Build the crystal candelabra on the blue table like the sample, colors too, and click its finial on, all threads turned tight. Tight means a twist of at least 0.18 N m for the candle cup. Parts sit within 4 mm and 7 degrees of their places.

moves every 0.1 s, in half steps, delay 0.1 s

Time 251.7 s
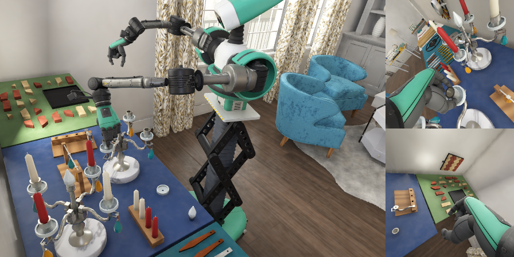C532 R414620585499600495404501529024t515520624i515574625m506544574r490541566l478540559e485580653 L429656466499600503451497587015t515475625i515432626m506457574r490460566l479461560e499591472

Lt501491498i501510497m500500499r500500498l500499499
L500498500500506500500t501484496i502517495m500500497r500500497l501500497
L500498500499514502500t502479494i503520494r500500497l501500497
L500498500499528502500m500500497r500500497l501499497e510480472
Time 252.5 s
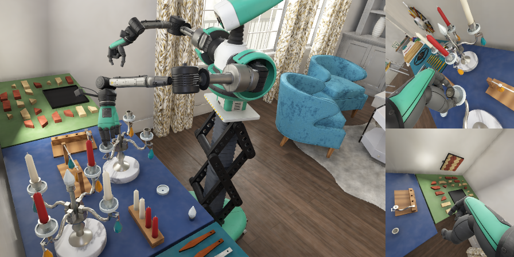C532 R414621585500600495404501529024t515520624i515574625m506544574r490541566l478540559e485580653 L429656466499600504485496599013t515473624i515434626m507457569r490460561l479460555e504585462

L502498501501612504500m500500497r500499497l500500498e561464422
L502498501501608504500
L502498501501584504500m500500497l500499498
L500498500501558503500
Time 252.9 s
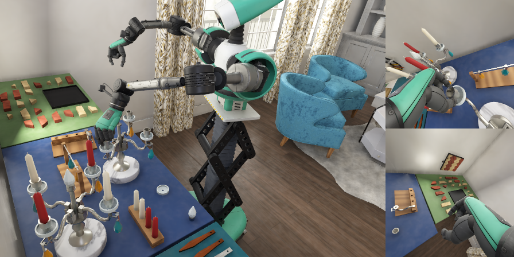C532 R414621585500600495404501529024t515520624i515574625m506544574r490541566l478540559e485580653 L429656466499600503556498583013t515473624i515434626m507456565r490459558l479460552e515579447

L500498500501542503500i504520493m500499498r499499499l500499499
L500498500501538503500
L500498500501536503500
L500498500501540503500i502520493m500499500r500498499l500499500e521496484
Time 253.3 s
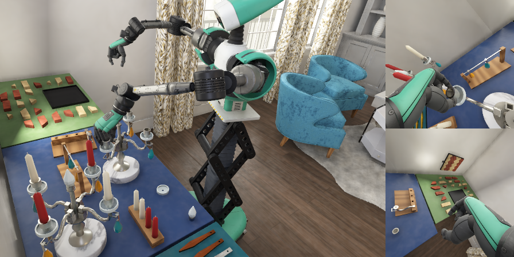C532 R414620585499600495404501529024t515520624i515574625m506544574r490541566l478540559e485580653 L429656466499600504581499558013t515473624i516434626m507456563r490459557l478459551e522579440

L502500501501558503500
L502500501501578503500
L503500499501574503500
L501498498501552503500
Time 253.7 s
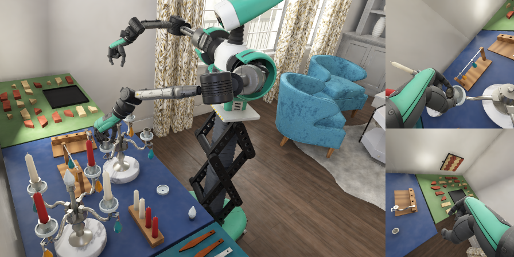C532 R414620585499600495404501529024t515520624i515574625m506544574r490541566l478540559e485580653 L429656466499600504597500523013t515473624i515434625m507455563r490457556l478458551e527580436

L500498500499532502500
L500498500499526502500
L500498500499524502500
L500498500501524503500
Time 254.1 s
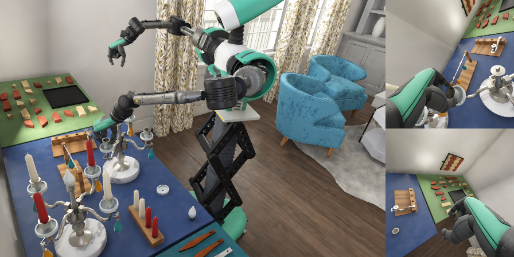C532 R414620585499600495404501529024t515520624i515574625m506544574r490541566l478540559e485580653 L429656466499600504600501494013t515473624i515434625m507455563r490457556l478458551e530582434

L501498498502524501500
L501500498500524500500e500506500
L500498500499524502500
L499498502499530502500
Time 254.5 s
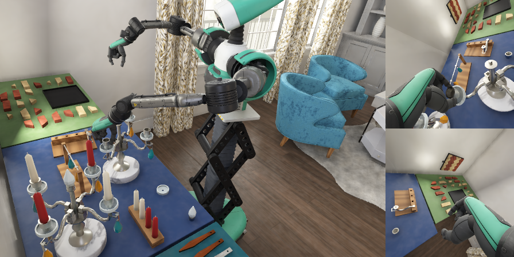C532 R414620585499600495404501529024t515520624i515574625m506544574r490541566l478540559e485580653 L429656466499600504598502478013t515473624i515434625m507455563r490457556l478458551e530584433

L500498500499550502500e501552498
L500498500499570502500e489576507
L501500496501584503500
L501500498501596504500
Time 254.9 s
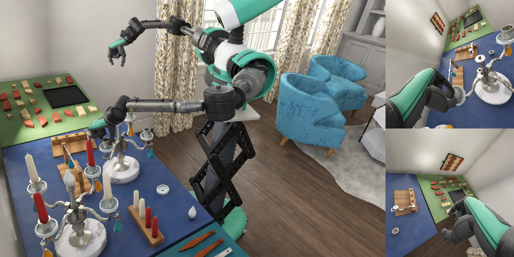C532 R414620585499600495404501529024t515520624i515574625m506544574r490541566l478540559e485580653 L429656466499600504586502449013t515473624i515434625m507455563r490457556l478458551e529593434

L500498500501600504500
L499498502501594504500
L499498502501578504500
L500498500499556502500
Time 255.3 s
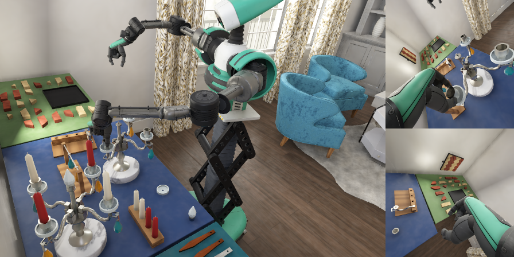C532 R414620585499600495404501529024t515520624i515574625m506544574r490541566l478540559e485580653 L429656466500600505538505408013t515473624i515434625m507455563r490457556l478458551e517601444

L502498501497534501500
L502498501497516501500
hold
hold
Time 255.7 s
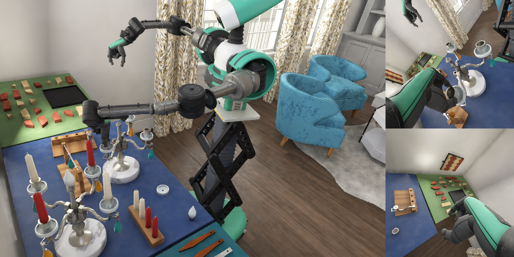C532 R414621585499600495404501529024t515520624i515574625m506544574r490541566l478540559e485580653 L429656466499600505511505401013t515473624i515434625m507455563r490457556l478458551e509601454

L500498500498492499500t500483495i503517495
L498498499499482497500t500493498i501507498
L501498498499460497500t501500500i500499500
L501498498501436498500t501501500
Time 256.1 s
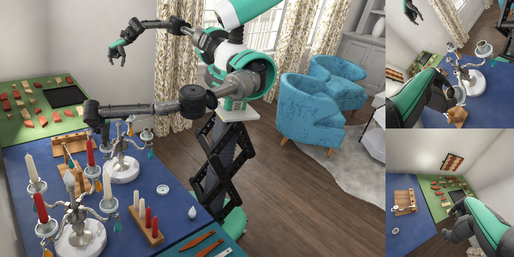C532 R414621585499600495404501529024t515520624i515574625m506544574r490541566l478540559e485580653 L429656466500600504516504401014t514473624i515434626m507455563r490457556l478458551e510601452

L503498499501412498500t501501500i500498500e584488413
L503498499501400498500t501502500i500498500
L502500501501400496500t501504500i500496500
L501498503501406498500
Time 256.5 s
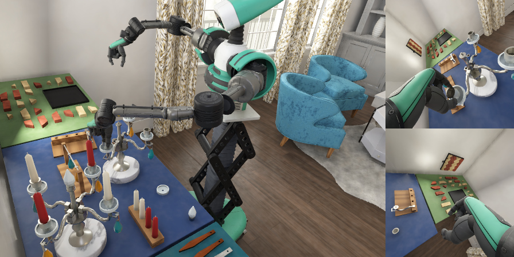C532 R414621585500600495404501529024t515520624i515574625m506544574r490541566l478540559e485580653 L429656465500600504564503423018t515475624i515431626m507455563r490457556l478458551e525599437

L499498502501414498500
L499498502501418498500t499500500i500500499m500501505r500501502l500500503
L502500501501420496500t500499500i500501500m500501506r500502506l501502505
L502500501499414496500t500499500m500500506r500501504l501503506
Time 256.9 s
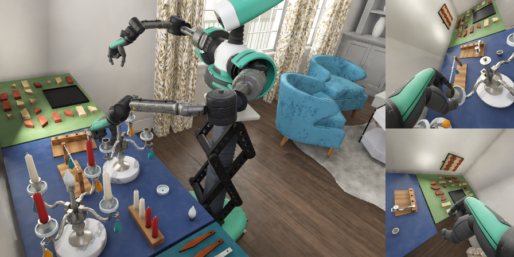C532 R414620585499600495404501529024t515520624i515574625m506544574r490541566l478540559e485580653 L429656466499600504596502474022t515479625i515428625m507455564r490457556l478458552e532592432

L500500500499408496500m499500506r500502506
L497500501499402496500m499500502r500501505l500500502
L498500499499394496500m500500502r500501503l500500502e449494535
L498500499498390495500m500500502r500500502
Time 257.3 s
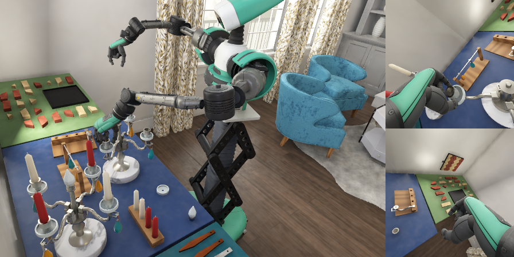C532 R415620585499600495404501529024t515520624i515574625m506544574r490541566l478540559e485580653 L429656466499600505594499534021t515478624i515428626m506456571r490460564l478461558e528590434

L498498499498388495500
L500498500498386493500m500500502e425508573
L500500500498386493500
L502500501498386493500m500500501
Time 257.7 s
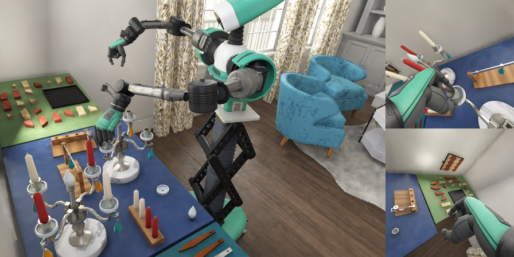C532 R414620585499600495404501529024t515520624i515574625m506544574r490541566l478540559e485581653 L429656466498600505545497589021t515478624i515428626m506456573r490460566l478461559e515590445

L503502503500388494500e436524596
L503500503500396494500
L501498503499420496500
L504502501499450496500
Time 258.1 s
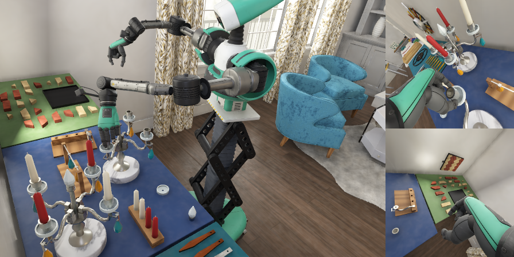C532 R414620585499600495404501529024t515520624i515574625m506544574r490541566l478540559e485580653 L429656466499600504472496596020t515478624i515428626m506456574r490460566l478461559e503594463

L502500501501476498500
hold
hold
L501500498
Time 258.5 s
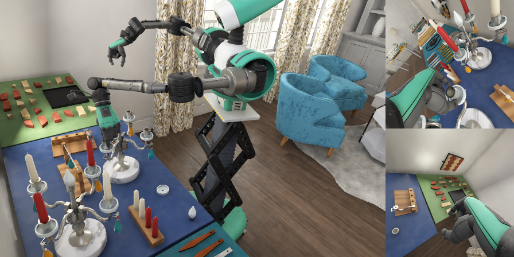C532 R414620585499600495404501529024t515520624i515574625m506544574r490541566l478540559e485580653 L429656466500600504450496586020t515478624i515428626m506456574r490460566l478461559e500596471

hold
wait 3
L501500498
hold
hold
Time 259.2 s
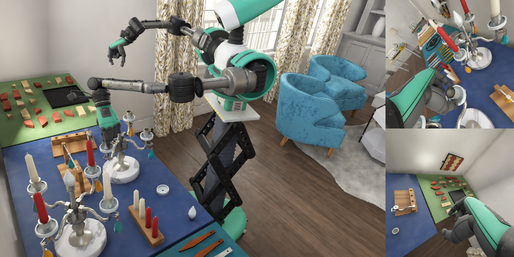C532 R414620585499600495404501529024t515520624i515574625m506544574r490541566l478540559e485580653 L429656466500600504450496587020t515478624i515428626m506456574r490460566l478461559e500596471

hold
L497500501500502500500t500495500i500506500
L497500501500504500500
L499498502500506500500t500495500i500507500
L499498502500506500500t500497499i500505499
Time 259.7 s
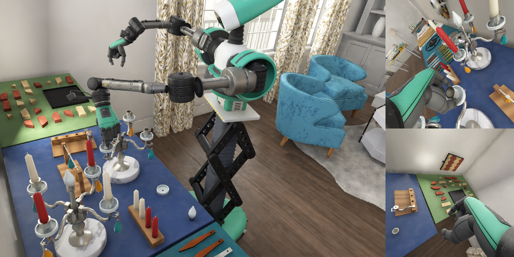C532 R414620585499600495404501529024t515520624i515574625m506544574r490541566l478540559e485580653 L429656466500600504451496587016t515475625i515432626m506456574r490460566l478461559e500596471

L499498502499506502500t501490497i502513496m500500498r500500498l501500499
L499500502499506502500t501482495i503519494m500500497r500500497l501500497
L500500500500514500500t501480494i503521493m500500497r500500497
L500500500500526500500t501479494m500500497r500500497l501500497
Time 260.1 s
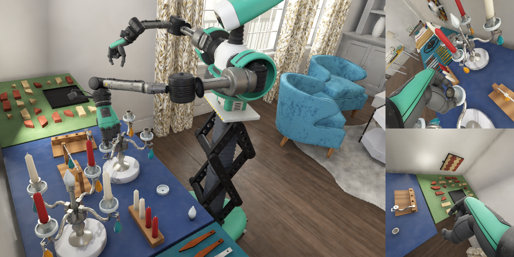C532 R414620585499600495404501529024t515520624i515574625m506544574r490541566l478540559e485580653 L429656466499600504455496589014t515474624i515434625m506456572r490460564l479461558e500596470

L500498500501550503500m500500497r500500497e524482445
L500498500501574504500t501480494m500500497r500500497l500499498
L503498499501594504500m500500497r500500497l500500498
L503500499501606504500e562478409
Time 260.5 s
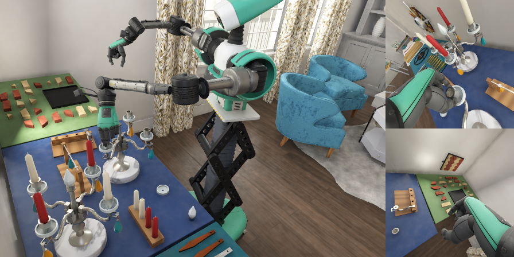C532 R414620585500600495404501529024t515520624i515574625m506544574r490541566l478540559e485580653 L428656466499600504485496599013t516473624i515434625m506456568r490460560l479460555e504593460

L502498501503612503500m500500497r500499498l500499498
L502498501503614503500
L500498500502614505500m500500497r500499498e574492428
L500498500502614507500
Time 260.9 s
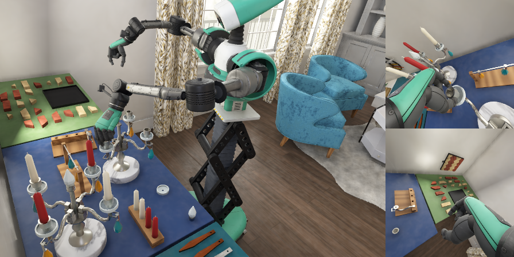C532 R414620585500600495404501529024t515520624i515574625m506544574r490541566l478540559e485580653 L428656466500600505557496582013t516473624i515434625m507456565r490459558l479459552e517590443

L500498500502612505500m500499498r499499499l500499499e563498452
L502498501502612505500e545496467
L500498500502602505500
L498500499502588507500t500481494r500498499
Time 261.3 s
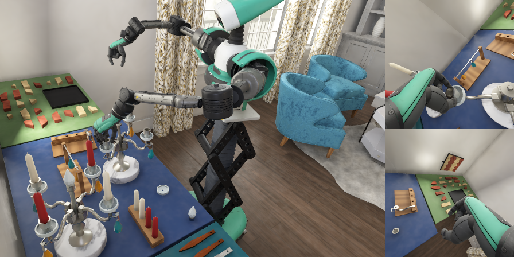C532 R414620585499600495404501529024t515520624i515574625m506544574r490541566l478540559e485580653 L429656466501600504598498519013t516473624i515434625m507455562r490458556l478458551e529589434

L497498501502582505500
L498498499501580504500
L498498499501582504500e479550516
L498498499501588504500e466562530
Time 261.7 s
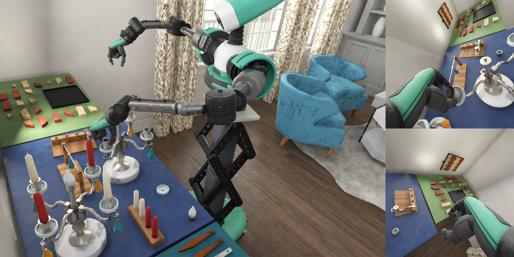C532 R414620585499600495404501529024t515520624i515574625m506544574r490541566l478540559e485581653 L429656466500600504592501461013t516473624i515434625m507455562r490457556l478458551e531594433

L501500498501600504500
L501502498501602504500
L500498500501594503500
L499498502501576503500
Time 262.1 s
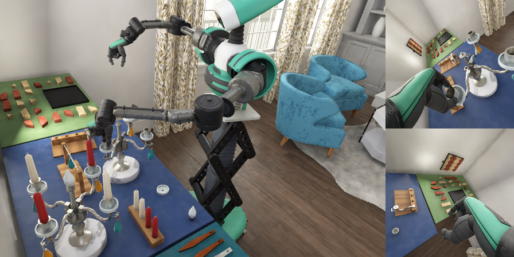C532 R415620585499600495404501529024t515520624i515574625m506544574r490541566l478540559e485580653 L429656466500600504551504414013t516473624i515434625m507455562r490457556l478458551e521603441

L500498500499554502500
L502498501497534501500
hold
hold
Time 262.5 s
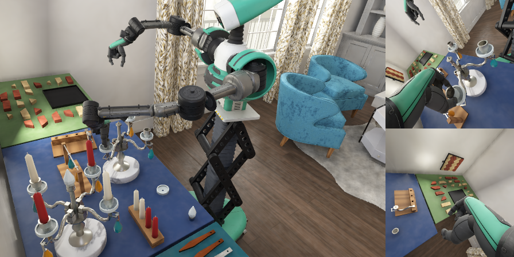C532 R414621585499600495404501529024t515520624i515574625m506544574r490541566l478540559e485580653 L429656466500600505513505401013t516473624i515434625m507455562r490457556l478458551e509602455

hold
hold
L500498500500494500500t499485496i503517495
L500498500500482500500t499494499i501507499
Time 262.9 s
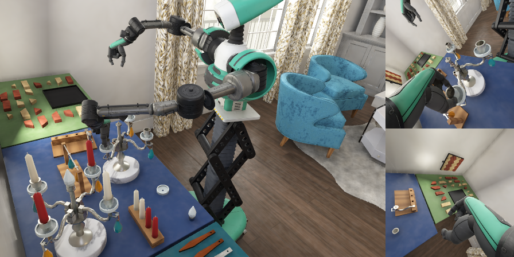C532 R414620585499600495404501529024t515520624i515574625m506544574r490541566l478540559e485580653 L429656466500600504511504401013t516473624i515434625m507455562r490457556l478458551e508602456

L501500498499458497500t500501500i500499500
L501498498499436497500t501501500i500499500e568506422
L501498498501414498500t501501500i500498500
L503500499501400496500t501501500i500498500
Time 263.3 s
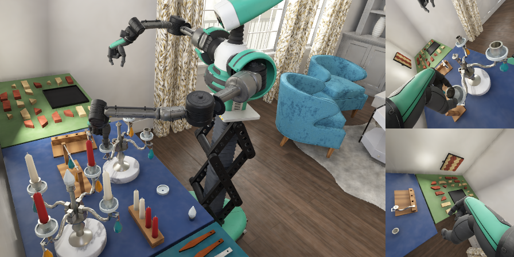C532 R414621585500600495404501529024t515520624i515574625m506544574r490541566l478540559e485580653 L428656466500600503542503409017t515475624i515432626m507455562r490457556l478458551e516603446

L502500501501398496500t501502500i500497500e572478440
L499498502501404498500
L499498502501410498500t500501500m500501502r500501501l500501501
L499498502501412498500t499500500m500501506r500501502l500500503
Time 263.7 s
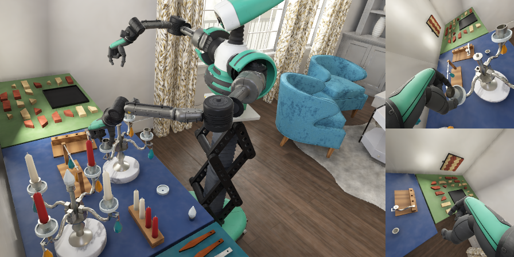C532 R415620585499600495404501529024t515520624i515574625m506544574r490541566l478540559e485580653 L428656465500600504589502455020t516477624i515429626m507455562r490457556l478458551e530600434

L500498500499412496500t499500500r500502506l500501503
L500500500499408496500m500500506r500501504l501502506
L500500500499402496500m500500503r500503504l501501503
L498500499499396497500m500500502r500502503l500500503
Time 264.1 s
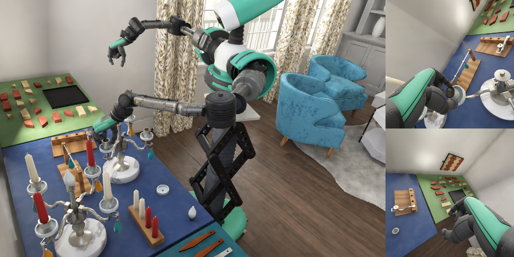C532 R414620585499600495404501529024t515520624i515574625m506544574r490541566l478540559e485580653 L429656466500600505599499515020t516477624i515429626m507456570r490459561l478460556e531596433

L498498499498390495500m500500502r500501503l500500502
L500498500498388495500
L500500500498386495500m500500502r500500502e425508567
L500502500498386493500m500500502r500499502l501500501
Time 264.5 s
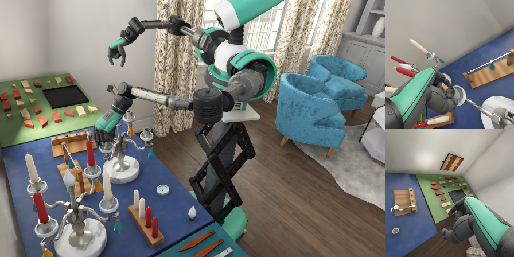C532 R414620585499600495404501529024t515520624i515574625m506544574r490541566l478540559e485580653 L428656465499600505563497577020t516477624i515429626m507456572r490461564l478460559e522597439

L502500501498386493500
L504500501498388493500m499500502l500501501e431510594
L504500501500388494500
L503500503500406494500m500500501
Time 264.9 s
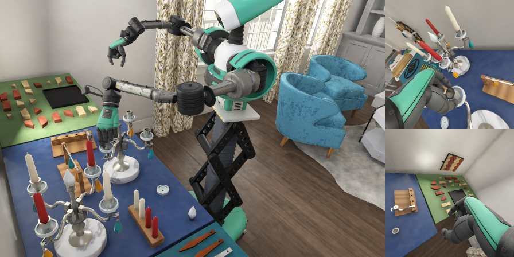C532 R414621585499600495404501529024t515520624i515574625m506544574r490541566l478540559e485580653 L428656465499600504491496600020t515477624i515429626m506457574r490460566l479461560e508599455

L503502503500430494500
L504502501499462497500
L503500499500484500500
hold
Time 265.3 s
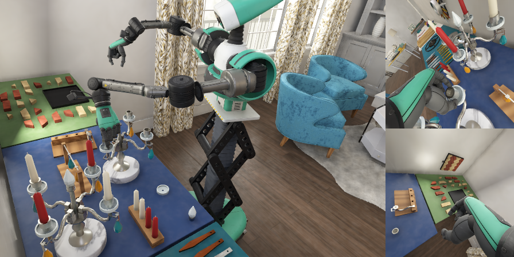C532 R414621585499600495404501529024t515520624i515574625m506544574r490541566l478540559e485580653 L429657466499600504451496587020t515477624i515429626m506457574r490460566l478461560e500600471

hold
hold
L499498502500502500500t500496500i500506499
L497498501499504497500t500495500i500507499
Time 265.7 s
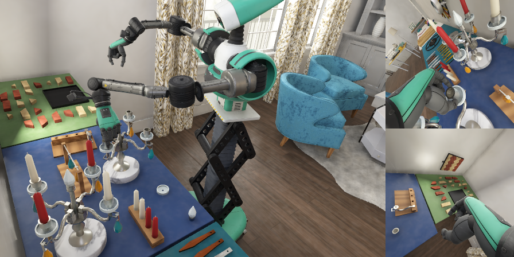C532 R414620585499600495404501529024t515520624i515574625m506544574r490541566l478540559e485580653 L429656466499600504450496587019t515477624i515429626m506457574r490460566l478461560e500600471

L497498501499506497500i500506500
L499500502500506500500i501503499
Lt501490497i502510497m500500498r500500498l501499498
L500500500500506500500t501483495i503517494m500500497r500500497
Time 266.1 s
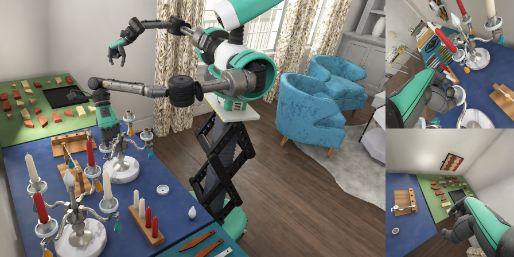C532 R414620585499600495404501529024t515520624i515574625m506544574r490541566l478540559e485580653 L429656466500600504453497588015t516474625i515433625m507457574r490460566l478461560e500600471

L500498500500516500500t501481494i503519494m500500497r500500497l501499497
L500498500500528500500m500500497r500500497
L500498500501550503500m500500497r500500497l500500498e525492441
L501500498501568503500m500500497r500500497l500500498
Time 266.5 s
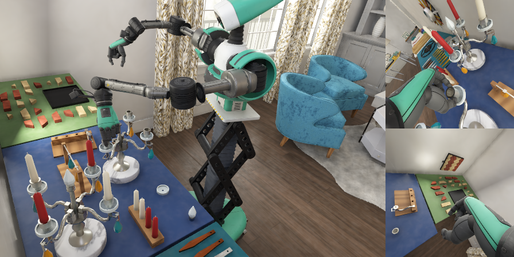C532 R414621585500600495404501529024t515520624i515574625m506544574r490541566l478540559e485580653 L429656466501600504466497594013t516473624i516434625m507456570r490460562l479460556e501600468

L503500499501566503500m500500497r500500497l500500498
L503498499501550503500
L500498500501540503500m500500497r500499497l500499498
L500498500499538502500
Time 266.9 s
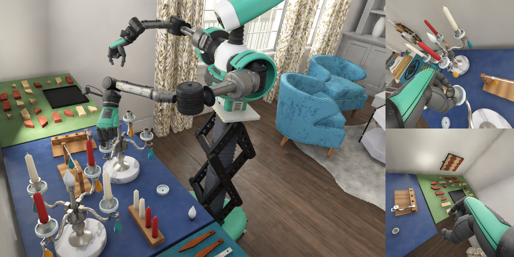C532 R415620585499600495404501529024t515520624i515574625m506544574r490541566l478540559e485580653 L429656466500600504506496600013t516473624i516434625m507456567r490460559l479460554e508599455

L500498500499536502500m500500497l500499498
L500498500501542503500m500499498r500499499l500499498e521488469
L500498500501566503500
L500498500503594503500
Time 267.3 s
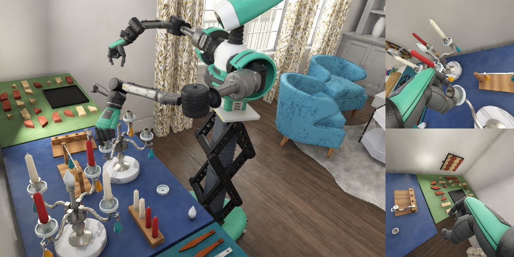C532 R414620585500600495404501529024t515520624i515574625m506544574r490541566l478540559e485580653 L428656466500600504534497594013t516473624i516434625m507456564r490458557l478458551e512598449

L503502497503608503500m500499499r499499499
L503500499502612505500e573494439
L503500499502612505500
L502500501502610505500
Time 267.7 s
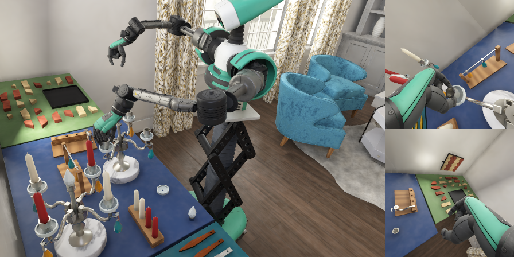C532 R414620585499600495404501529024t515520624i515574625m506544574r490541566l478540559e485580653 L428656466500600504588498547013t516473624i516434625m507455563r490458556l478458551e525596437

L500498500502600505500e533492478
L500498500502592505500
L498498499502586505500
L498500499502586505500t503482494
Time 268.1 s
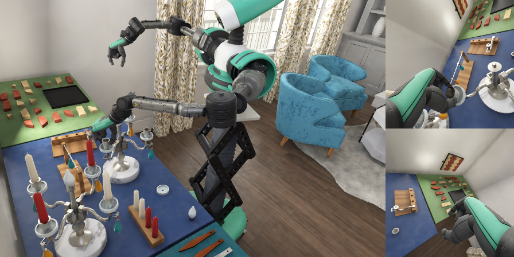C532 R414621585499600495404501529024t515520624i515574625m506544574r490541566l478540559e485580653 L429656466500600503598500481013t516473624i516434625m507455563r490458556l478458551e532595432

L497498501502586505500
L500500500501594504500
L500500500501604504500
L500500500502604505500
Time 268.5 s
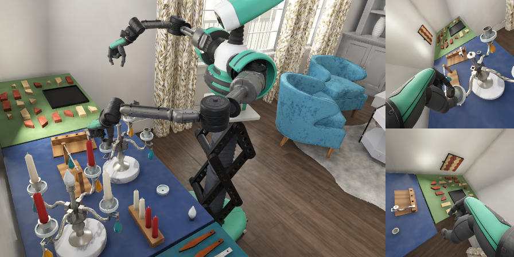C532 R414620585499600495404501529024t515520624i515574625m506544574r490541566l478540559e485580653 L428656465500600504570503428013t518472624i516434625m507455562r490458556l478458551e528601436

L499498502501592503500
L501498503499572502500t500482495
L501498503499550502500
L502498501499528502500
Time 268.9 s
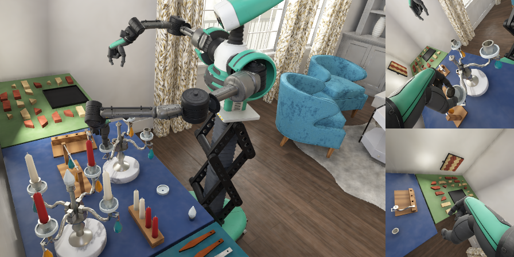C532 R414621585499600495404501529024t515520624i515574625m506544574r490541566l478540559e485580653 L428656466500600505519505402013t518473624i516434625m507455562r490458556l478458551e512603450

L502498501498512499500
hold
hold
Lt500482495
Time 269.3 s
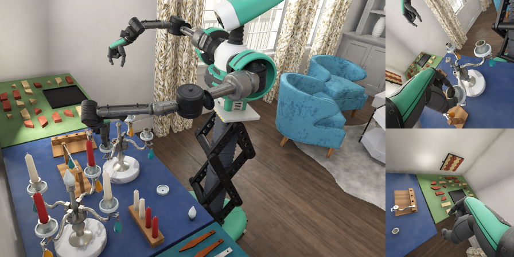C532 R414620585499600495404501529024t515520624i515574625m506544574r490541566l478540559e485580653 L429656466500600504511504401014t517473624i516434625m507455562r490458556l478458551e508602456

L500500500500492500500t500491498i501509498
L501500498500482500500t500501500i500499500
L501500498501460498500
L501498498499436497500t501501500i500498500e570504421
L501498498499412497500t501501500i500498500
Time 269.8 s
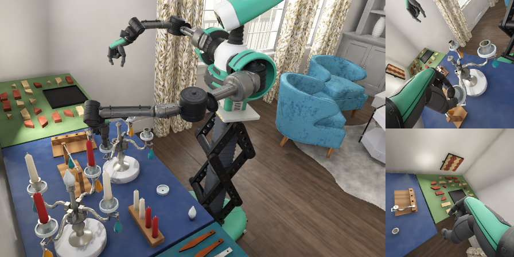C532 R414621585500600495404501529024t515520624i515574625m506544574r490541566l478540559e485580653 L428656466500600504523504403016t517475624i516433625m507455562r490458556l478458551e512603450

L503500499499400497500
L504500501501398498500e570476440
L501498503501404498500t500501500m500501503r500501502l500501501
L501498503501410498500t498502500i499499500m500501506r501503503l500500503
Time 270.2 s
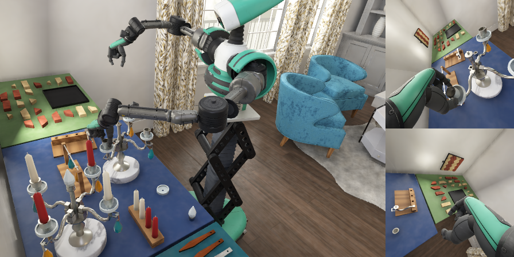C532 R415620585499600495404501529024t515520624i515574625m506544574r490541566l478540559e485580653 L428656465500600503577502436018t517476624i516431625m507455562r490458556l478458551e528601436

L499500502501414498500r500501506l500501503
L500498500501414496500i499499500m500500506r500500505l500501503
L500498500499408496500m500501505r500501503l501503504
L500498500499402496500i500499500m500500502r500500502l501502503
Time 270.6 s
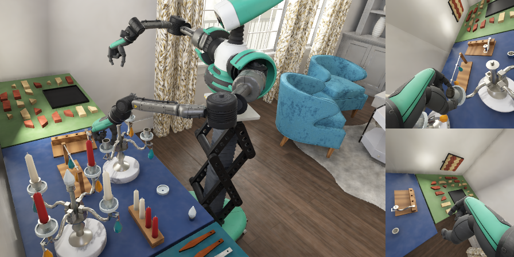C532 R414620585500600495404501529024t515520624i515574625m506544574r490541566l478540559e485580653 L429656465500600504600501490020t516478624i515430625m507456569r490459562l478459554e532596432

L500500500497394497500m500500502r500500502l501501504
L498500499498390495500m500500502r500500502l501500502
L498500499498388495500r500500502
L500498500498388495500l500499501
